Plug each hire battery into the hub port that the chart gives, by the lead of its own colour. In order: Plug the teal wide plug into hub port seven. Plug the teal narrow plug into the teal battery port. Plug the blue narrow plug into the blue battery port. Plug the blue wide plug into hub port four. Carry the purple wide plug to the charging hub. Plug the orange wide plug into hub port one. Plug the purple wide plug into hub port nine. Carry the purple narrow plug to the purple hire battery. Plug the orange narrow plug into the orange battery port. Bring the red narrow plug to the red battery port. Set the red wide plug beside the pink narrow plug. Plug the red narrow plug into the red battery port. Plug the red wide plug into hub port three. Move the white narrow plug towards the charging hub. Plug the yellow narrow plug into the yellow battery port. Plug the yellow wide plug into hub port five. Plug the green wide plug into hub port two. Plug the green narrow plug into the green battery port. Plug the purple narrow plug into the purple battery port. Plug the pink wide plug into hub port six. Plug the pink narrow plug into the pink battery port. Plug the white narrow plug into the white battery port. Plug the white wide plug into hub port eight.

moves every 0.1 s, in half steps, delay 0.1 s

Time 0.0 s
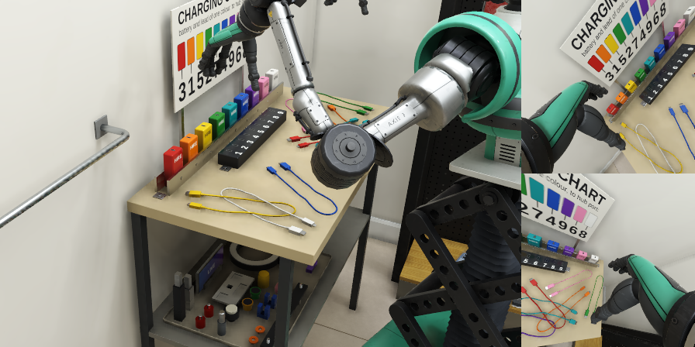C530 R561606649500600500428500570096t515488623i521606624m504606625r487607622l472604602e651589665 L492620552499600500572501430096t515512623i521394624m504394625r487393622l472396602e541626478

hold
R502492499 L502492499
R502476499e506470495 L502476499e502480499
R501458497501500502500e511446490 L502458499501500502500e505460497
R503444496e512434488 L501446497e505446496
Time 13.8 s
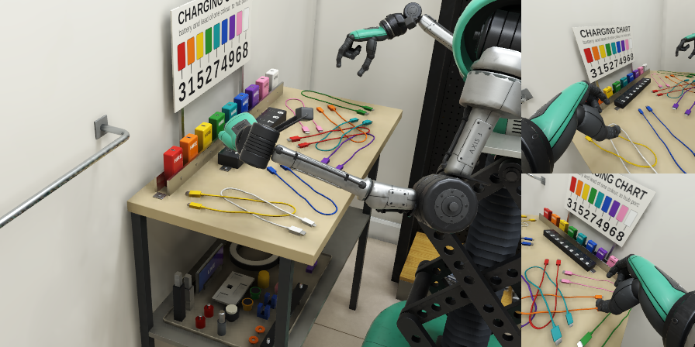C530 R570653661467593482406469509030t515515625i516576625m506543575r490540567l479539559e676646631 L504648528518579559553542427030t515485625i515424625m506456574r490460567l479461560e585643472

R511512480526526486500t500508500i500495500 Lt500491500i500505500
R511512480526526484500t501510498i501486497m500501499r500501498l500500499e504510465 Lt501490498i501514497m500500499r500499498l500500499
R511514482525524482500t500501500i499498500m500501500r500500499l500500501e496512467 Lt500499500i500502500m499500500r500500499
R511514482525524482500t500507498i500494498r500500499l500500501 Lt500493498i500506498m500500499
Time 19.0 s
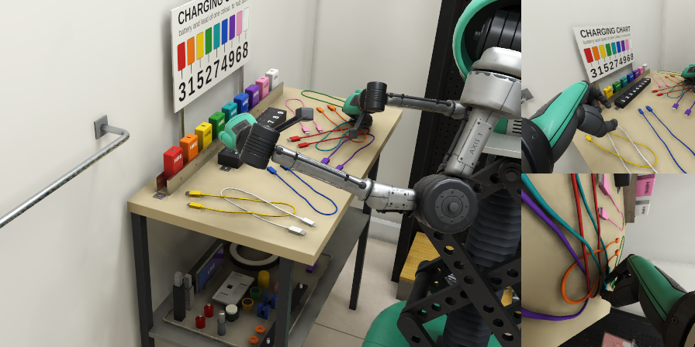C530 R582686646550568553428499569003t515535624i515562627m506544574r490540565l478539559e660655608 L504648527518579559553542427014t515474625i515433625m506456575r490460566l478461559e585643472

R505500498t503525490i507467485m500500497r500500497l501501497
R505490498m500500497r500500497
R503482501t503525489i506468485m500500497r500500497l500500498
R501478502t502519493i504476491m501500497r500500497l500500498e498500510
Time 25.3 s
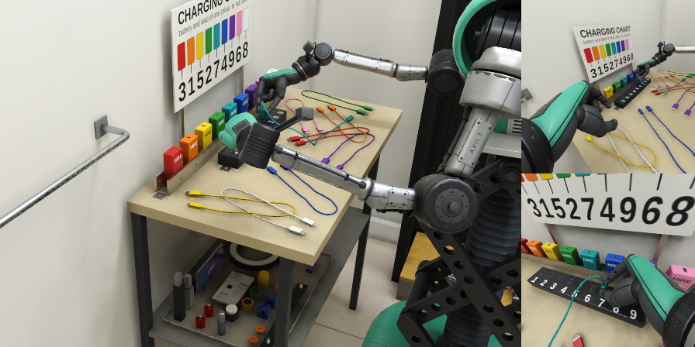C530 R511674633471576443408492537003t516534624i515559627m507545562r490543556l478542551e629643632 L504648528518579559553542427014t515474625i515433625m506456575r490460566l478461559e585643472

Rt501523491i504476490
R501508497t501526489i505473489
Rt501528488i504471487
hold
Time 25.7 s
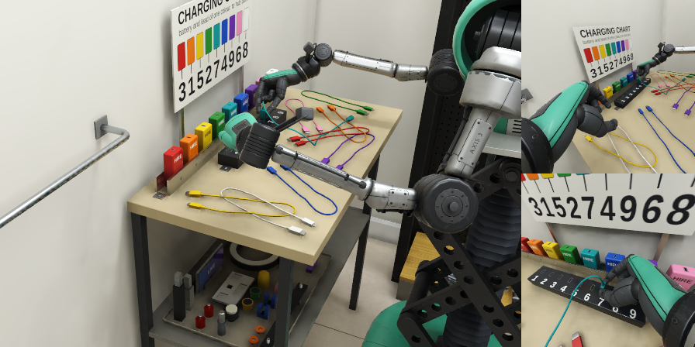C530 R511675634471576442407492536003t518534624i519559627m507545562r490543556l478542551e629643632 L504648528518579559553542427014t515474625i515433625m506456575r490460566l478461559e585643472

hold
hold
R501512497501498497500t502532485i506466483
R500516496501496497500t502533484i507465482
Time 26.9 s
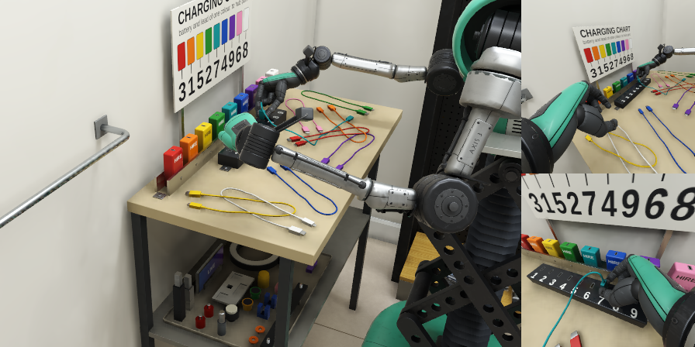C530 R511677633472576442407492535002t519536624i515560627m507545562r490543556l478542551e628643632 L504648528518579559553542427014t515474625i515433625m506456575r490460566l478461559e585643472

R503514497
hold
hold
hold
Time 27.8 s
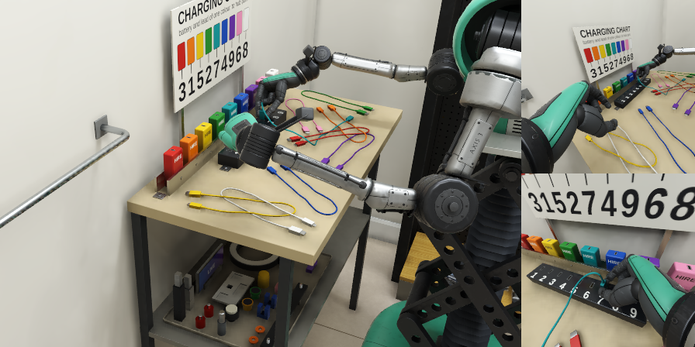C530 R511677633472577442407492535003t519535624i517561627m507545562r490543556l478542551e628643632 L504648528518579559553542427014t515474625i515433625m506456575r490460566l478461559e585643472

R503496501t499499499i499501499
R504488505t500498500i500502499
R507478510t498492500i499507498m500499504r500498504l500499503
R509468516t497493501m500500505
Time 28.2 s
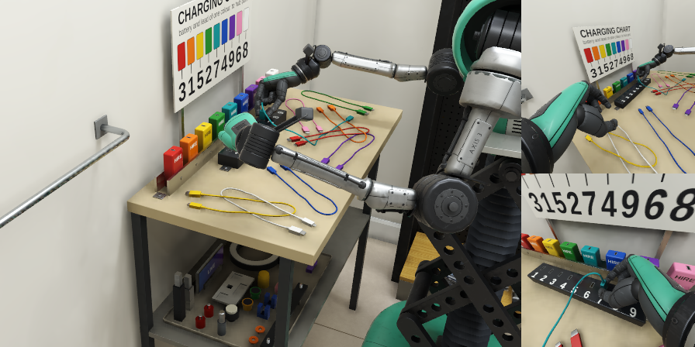C530 R511676634473577442406493535006t519533624i515564627m507545562r490543556l478542551e628643632 L504648528518579559553542427014t515474625i515433625m506456575r490460566l478461559e585643472

R513456518t497496500i500503499m500499507r500498507l501498506
R515444519i500499500m500500503r500500504l501499503
R520434524t498500500m500498505r500500504l500500503
R525430526i500498500l500500502
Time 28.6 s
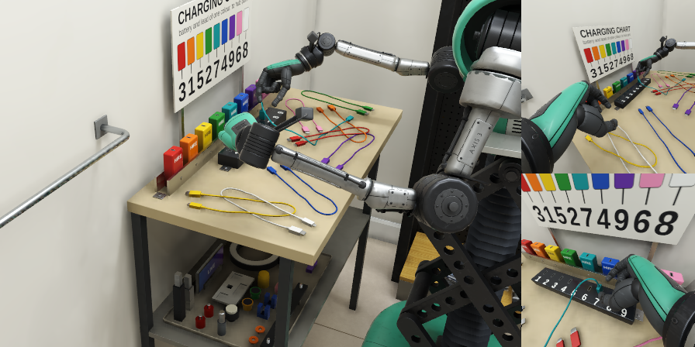C530 R513669637473577442407493535015t516527624i515569625m507544568r490541562l478540556e631642635 L504648528518579559553542427014t515474625i515433625m506456575r490460566l478461559e585643472

R540436519501496502500m500499504r500500502
R555446506502494505500r500500502
R574460493503492507500l501500501
R587470483504490509500m499501501r500499501
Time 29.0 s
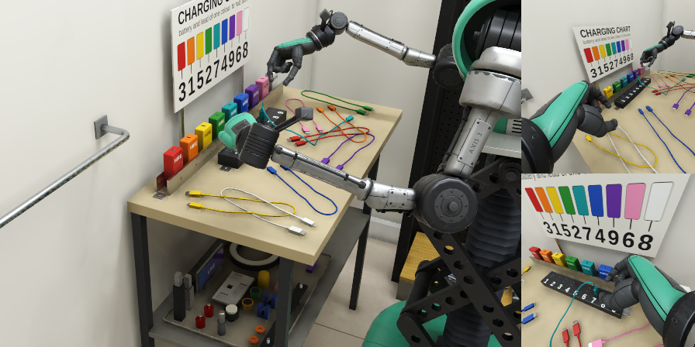C530 R522654641472577443406491533013t515527624i515567625m507543573r490541565l478540558e637642640 L503648528518579559553542427014t515474625i515433625m506456575r490460566l478461559e585643472

R593476477504488509500
R589480479504488509500l500499501
R570486484503490507500m500500501
R547490487502492504500
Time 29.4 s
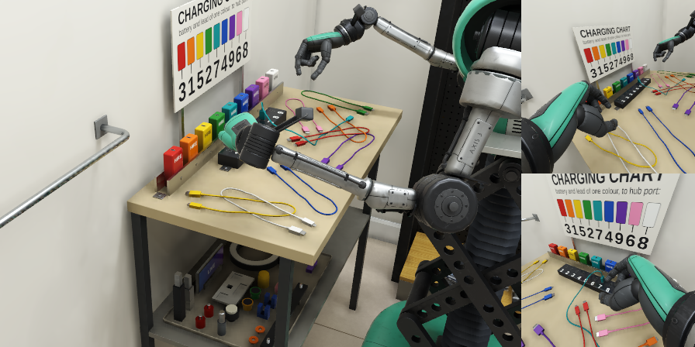C530 R540648637471577444405483526013t515527624i515567625m506543574r490540566l479539559e654644641 L504648528518579559553542427014t515474625i515433625m506456575r490460566l478461559e585643472

R523496494
R508500499500498500500
hold
hold
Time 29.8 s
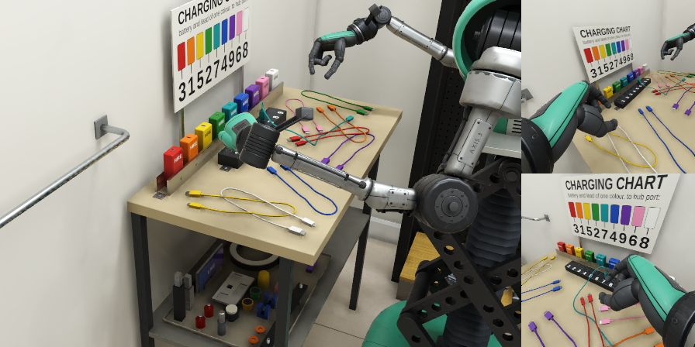C530 R547647635472578444404481522013t515527624i515567625m506543574r490540566l478539560e661644640 L504648528518579559553542427014t515474625i515433625m506456575r490460566l478461559e585643472

hold
R487502501499502498500t500499500
R472508502500504496500
R447516504499508492500
R427522505498512490500
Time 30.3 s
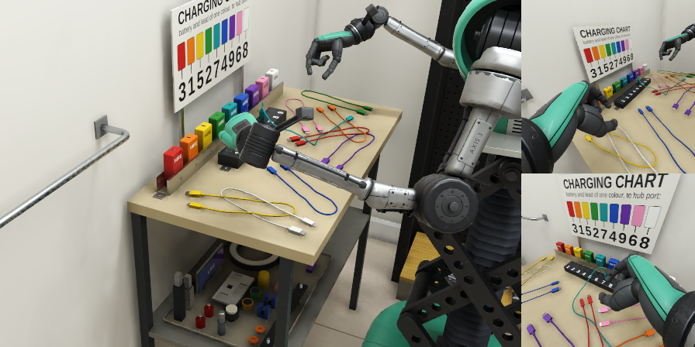C530 R544648635472578444404483523014t515526624i515567625m506543574r490540566l478539560e658644641 L504648528518579559553542427014t515474625i515433625m506456575r490460566l478461559e585643472

R411526508497514488500
R405528508496514486500
R407530509496514486500
R417532507497514488500
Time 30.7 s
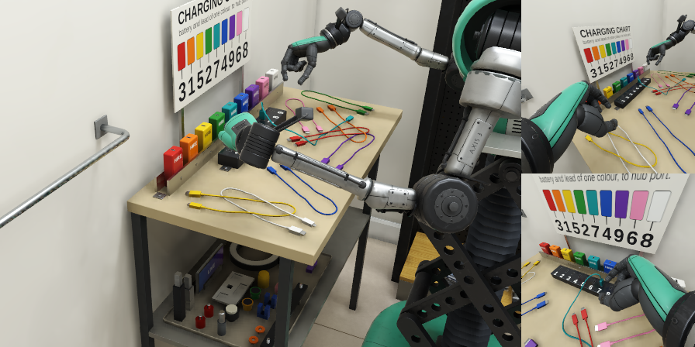C530 R529652637474578444405490531014t515526624i515567625m506543574r490540566l478539560e641643640 L504648528518579559553542427014t515474625i515433625m506456575r490460566l478461559e585643472

R439536506499512492500
R461538502499510494500
R483532501
R496520500
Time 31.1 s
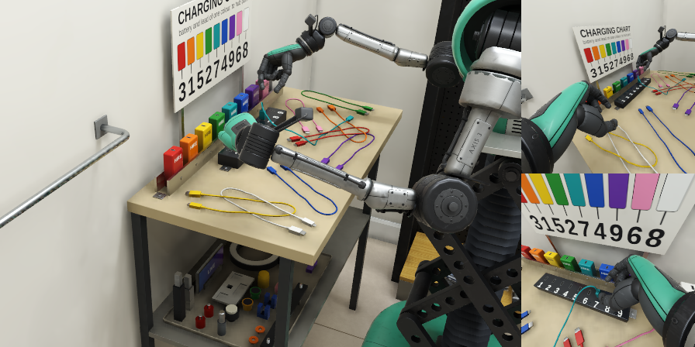C530 R513661638475579444408500540014t515526624i515567625m506543574r490540566l478539560e629640638 L503648528518579559553542427014t515474625i515433625m506456575r490460566l478461559e585643472

R501510502500502500500
R500504500
hold
hold
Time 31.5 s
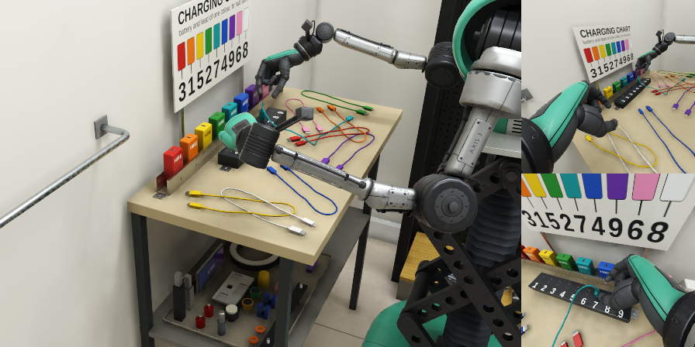C530 R513664638475579444409500541014t515526624i515567625m506543574r490540566l478539560e628640637 L504648528518579559553542427014t515474625i515433625m506456575r490460566l478461559e585643472

hold
R499506498
R499516494
R496528486
R493534484
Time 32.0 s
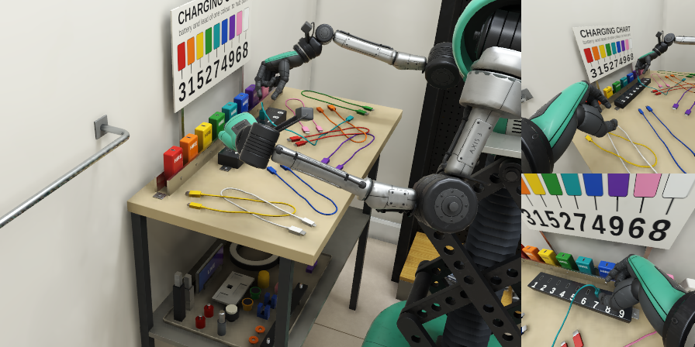C530 R512665638475579444409500541014t515526624i515567625m506543574r490540566l478539560e628640636 L504648528518579559553542427014t515474625i515433625m506456575r490460566l478461559e585643472

R493534484
R493528485498500501500
R497522488
R498516490
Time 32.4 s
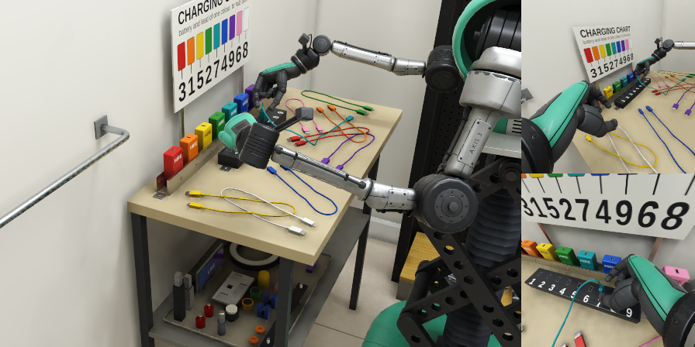C530 R511672635475579444409500541014t515526624i515567625m506543574r490540566l478539560e628641634 L504648528518579559553542427014t515474625i515433625m506456575r490460566l478461559e585643472

R497512493
R498508495
hold
hold
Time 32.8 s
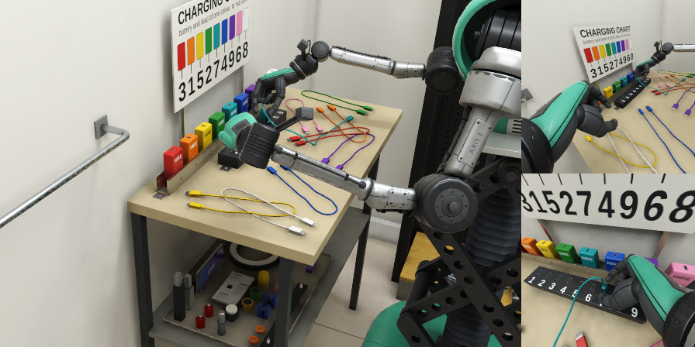C530 R510675633475578443409500541014t515526624i515567625m506543574r490540566l478539560e627642632 L504648528518579559553542427014t515474625i515433625m506456575r490460566l478461559e585643472

hold
Rt500505500i500495500
R500500500
Rt500505500i500495500
Rt500504500i500495500
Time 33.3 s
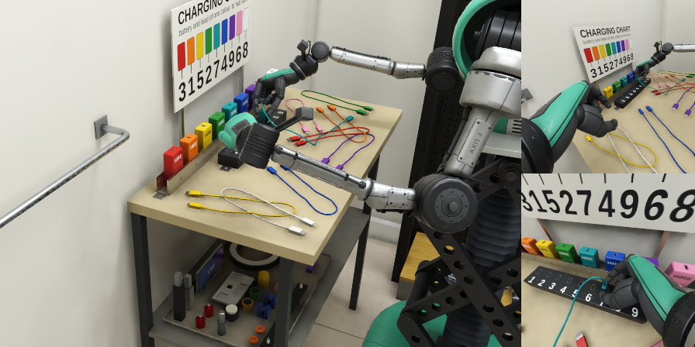C530 R510675633475579443409500541008t515530624i515563626m506543574r490540566l478539560e627642632 L504648528518579559553542427014t515474625i515433625m506456575r490460566l478461559e585643472

Rt500504500i500495500
Rt500504500
Rt500506498i501493497m500500499
Rt502518493i504481492m500500497r500501498l501501498
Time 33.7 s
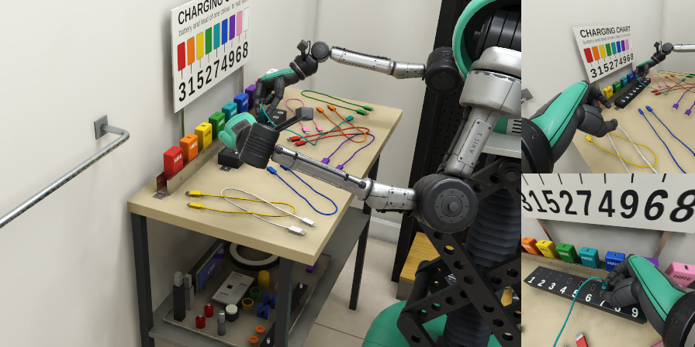C530 R510675633475579443409500541004t515533625i515561626m506543574r490540566l478539560e627642632 L504648528518579559553542427014t515474625i515433625m506456575r490460566l478461559e585643472

Rt504529487i506470486r500500497
Rt504532485i506469484m500500497r500500497l501500497
Ri505469484m500500497r500500497l501500497
Rm500500497r500500497
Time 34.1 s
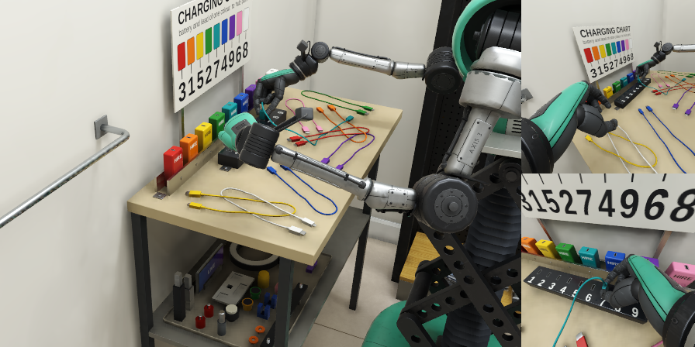C530 R510675633475579443409500541002t515534624i516559625m506543571r490540563l479539557e627642632 L504648528518579559553542427014t515474625i515433625m506456575r490460566l478461559e585643472

Rm500500497r500500497l500500498
Rm500500497r500500497l500500498
hold
Rm500500497r500501497l500501498
hold
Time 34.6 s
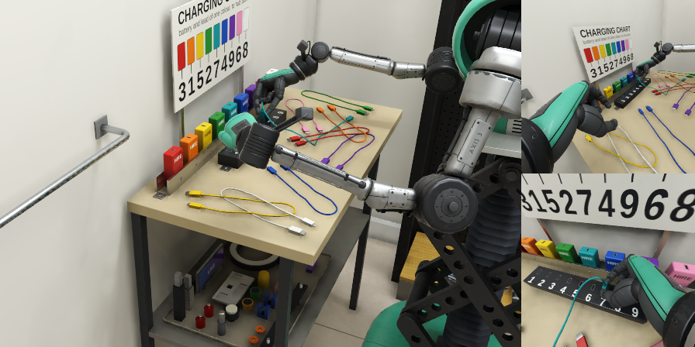C530 R510675633475579443409500541002t515535624i516559625m506544566r490540558l479540553e627642632 L504648528518579559553542427014t515474625i515433625m506456575r490460566l478461559e585643472

Rm500500497l500501498
R500496500
Rm500501498r499501499l500501499
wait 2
Rt505531486r500502499
hold
R502500499500496500500
R501500497500492500500
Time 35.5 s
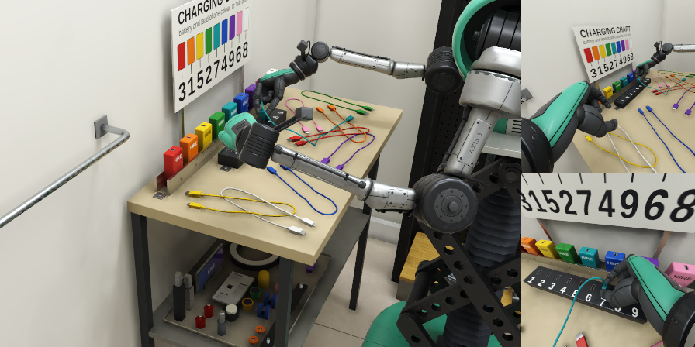C530 R510675633475579443409500541002t515535624i516559625m506545563r490543556l478542551e627642632 L504648528518579559553542427014t515474625i515433625m506456575r490460566l478461559e585643472

R502502499500492500500
R503504501
hold
hold
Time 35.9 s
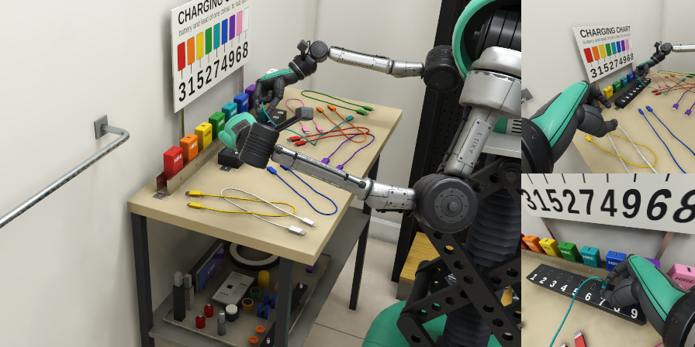C530 R510676633477578442407500537002t516535624i516559625m506545563r490543556l478542551e626641633 L503648528518579559553542427014t515474625i515433625m506456575r490460566l478461559e585643472

hold
R502502499
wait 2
R501506497502496499500
R501512497502494499500
R504514498
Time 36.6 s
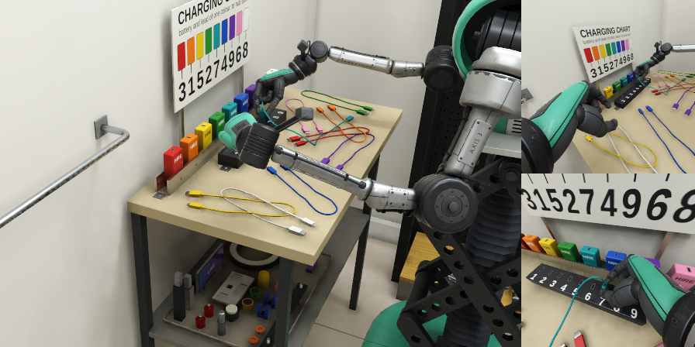C530 R510676633477579443407500536002t516535624i516559625m506545563r490543556l478542551e626641633 L504648528518579559553542427014t515474625i515433625m506456575r490460566l478461559e585643472

R505516502499498498500
R505520498
R506520493
R505520496
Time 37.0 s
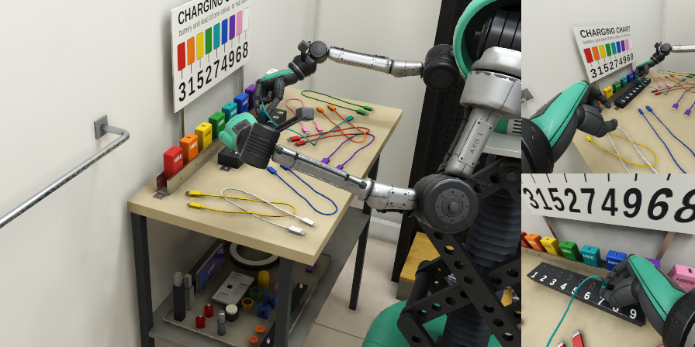C530 R510676633478578442406499535002t517535624i516559625m506545563r490543556l478542551e626641633 L504648528518579559553542427014t515474625i515433625m506456575r490460566l478461559e585643472

R505522502
R504520500
R503518497
hold
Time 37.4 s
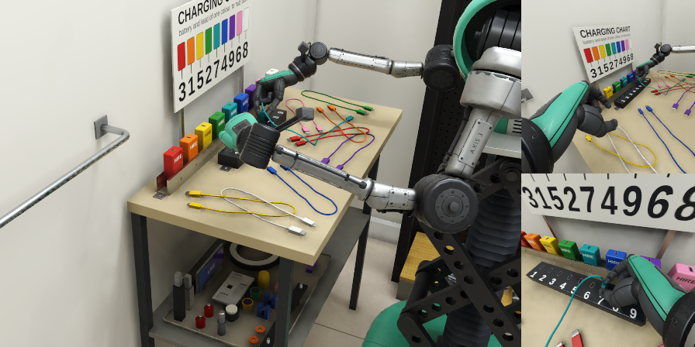C530 R510677633478578442406499535002t518535624i516559625m506545563r490543556l478542551e626641633 L504648528518579559553542427014t515474625i515433625m506456575r490460566l478461559e585643472

R505518496
Rt501530486
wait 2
R504520494t501534482i507464480
Rt501535482i507463479
R503522497t501536481
R504522500
R505522496
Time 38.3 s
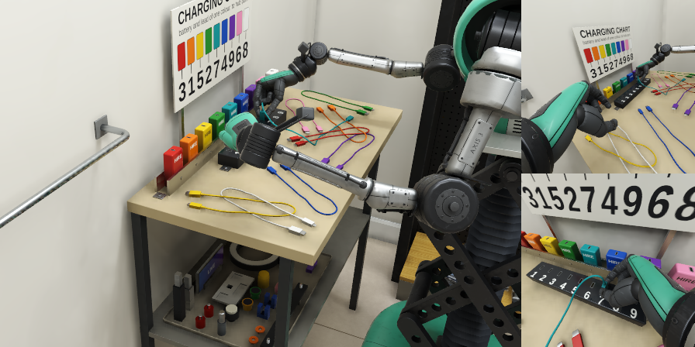C530 R510677633477578442406499535002t518535624i516559625m506545563r490543556l478542551e626641633 L504648528518579559553542427014t515474625i515433625m506456575r490460566l478461559e585643472

R505524491
R506524493
R505524496t503535481
hold
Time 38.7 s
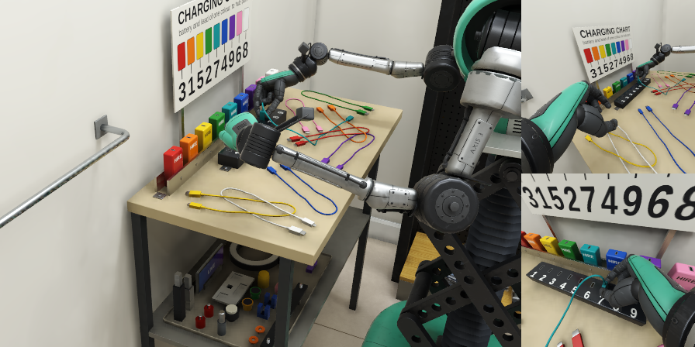C530 R511677633477578442406499535001t518536623i516560625m506545563r490543556l478542551e626641633 L504648528518579559553542427014t515474625i515433625m506456575r490460566l478461559e585643472

hold
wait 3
R503510497t500519493i503479492
R502500499t500499500i500499500
R502500499i501500500
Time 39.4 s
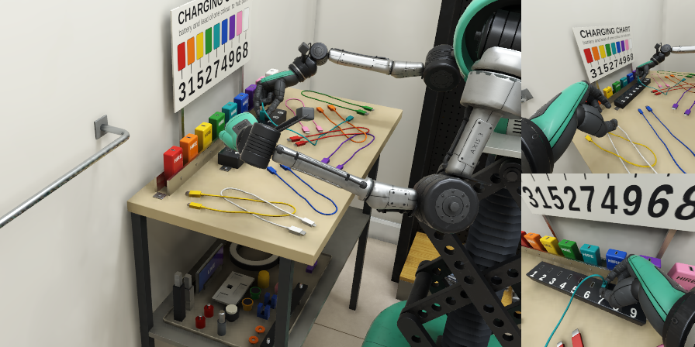C530 R511677633478578442406499535002t518536623i515560626m506545563r490543556l478542551e626641633 L504648528518579559553542427014t515474625i515433625m506456575r490460566l478461559e585643472

R502500499t501499500i501501500
R503496501t500499499i500501499
R504488505t500498500i499501499
R505476511t499495500i499503499m500499504r500498504l500499501
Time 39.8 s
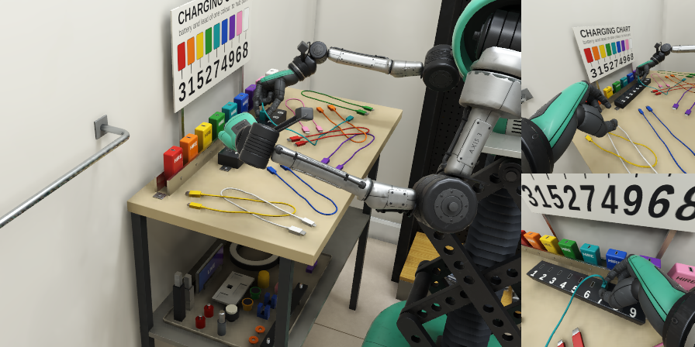C530 R511677633479579442406500534006t518534623i516563626m506545563r490543556l478542551e626641634 L504648528518579559553542427014t515474625i515433625m506456575r490460566l478461559e585643472

R507466515t498495501i499503500r500499503l501498505
R511454519t498496501m500498505r500498507l500499504
R514444522t498498501i500500501m500500506r500500504l500499503
R518434525i500499500r500500504l500500502
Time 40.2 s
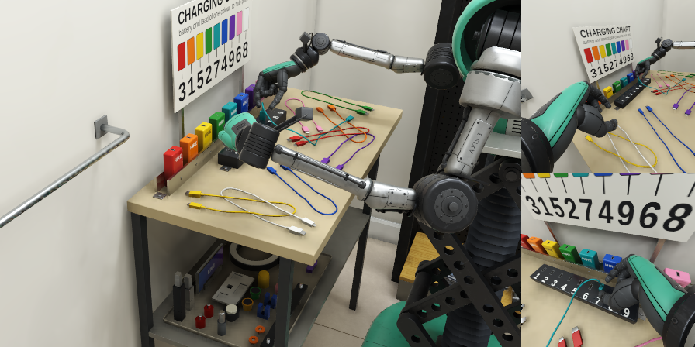C530 R512671635479579442406500534011t517529624i515566625m506544566r490542559l478540554e627640636 L504648528518579559553542427014t515474625i515433625m506456575r490460566l478461559e585643472

R524428524m500500503r500500502
R538434516501498502500m500500502r500500502l501500502
R555448506502494505500m500500502
R575462492504490509500m500500502r500499501l500500502
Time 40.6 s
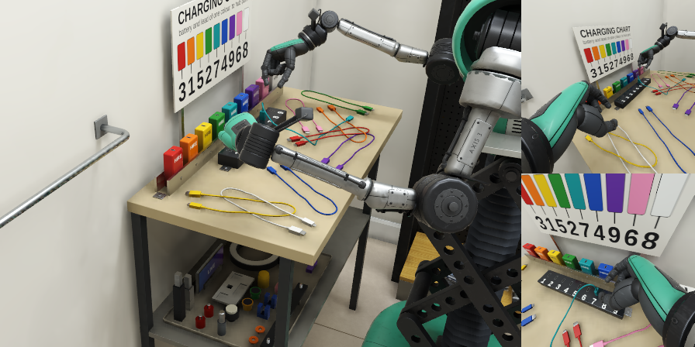C530 R518656641478579443406499534012t516527625i515566626m507543572r490541564l478540557e631639641 L503648528518579559553542427014t515474625i515433625m506456575r490460566l478461559e585643472

R588472482505488511500m500501502r500499501
R595478477503488512500r500499501l500500501
R592482476502488510500
R573486482501490508500
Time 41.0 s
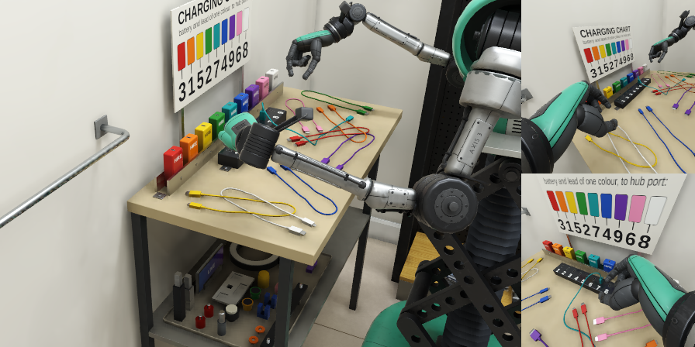C530 R535649638476579444404491528012t516528625i515566626m507544574r490540565l478540559e648642643 L504648528518579559553542427014t515474625i515433625m506456575r490460566l478461559e585643472

R547492487502494505500
R523496494501496502500
hold
hold
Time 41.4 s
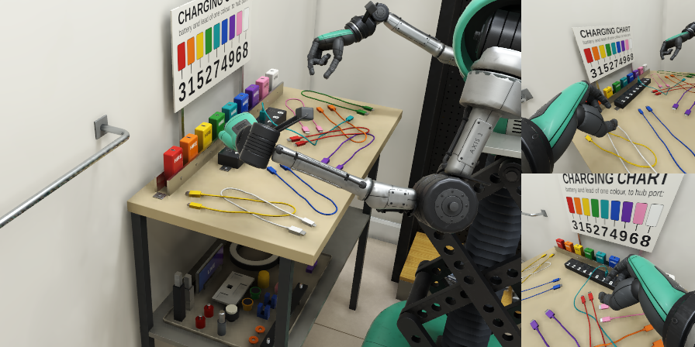C530 R546647635475579445404486523012t516528625i515566626m507544574r490540566l478539559e659643642 L504648528518579559553542427014t515474625i515433625m506456575r490460566l478461559e585643472

hold
hold
R503500503504502498500
R508502503509504496500
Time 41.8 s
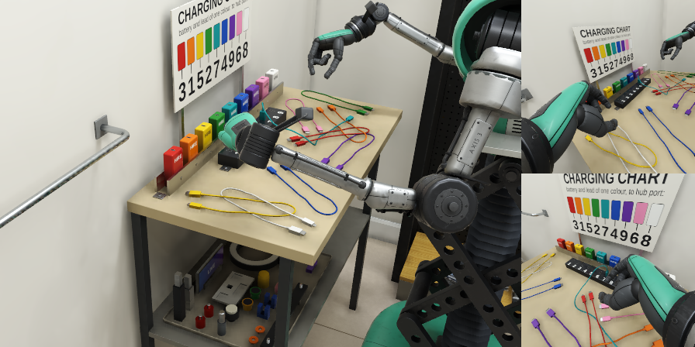C530 R546647635476579444403487522012t516528625i515566625m507544574r490540566l478539559e659643643 L504648528518579559553542427014t515474625i515433625m506456575r490460566l478461559e585643472

R513506505518508492500e510498502
R517510508526510490500
R519510509532512488500
R522512510534514487500
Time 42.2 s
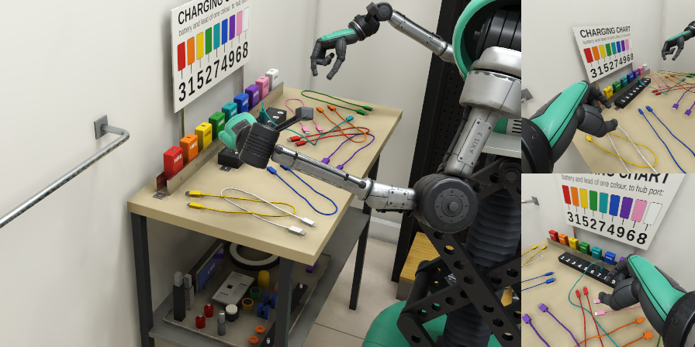C530 R549648636478587455404488526012t516528625i515566625m507544574r490540566l478540559e661642643 L504648528518579559553542427014t515474625i515433625m506456575r490460566l478461559e585643472

R522512510535514486500
R522514510535514486500
R520514511533514485500
R520516511532512483500
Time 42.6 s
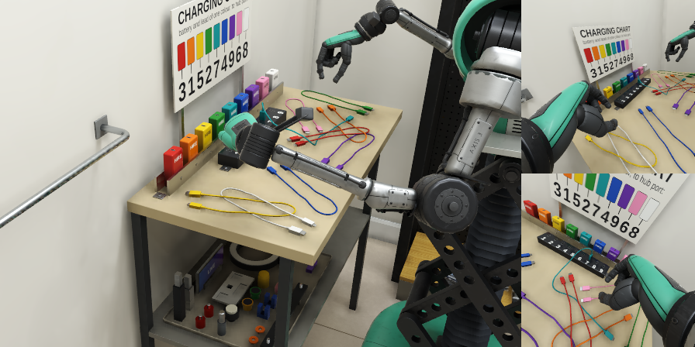C530 R554651639483597481406490533012t515528625i515566625m507544574r490540566l478539559e663641646 L504648528518579559553542427014t515474625i515433625m506456575r490460566l478461559e585643472

R520514511534512482500
R520516511534512482500
R519516509534512482500
R519516509533512481500
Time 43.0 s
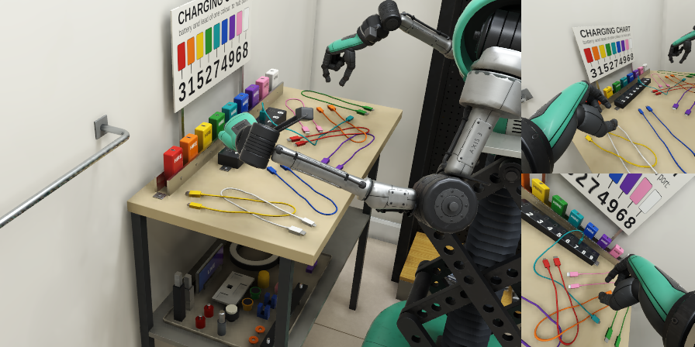C530 R559655643495600505408493540012t515528625i515566625m507544574r490540566l478539559e661640647 L504648528518579559553542427014t515474625i515433625m506456575r490460566l478461559e585643472

R520516511531512481500
R520518511531512481500
R518518511532512479500
R518518511531510477500
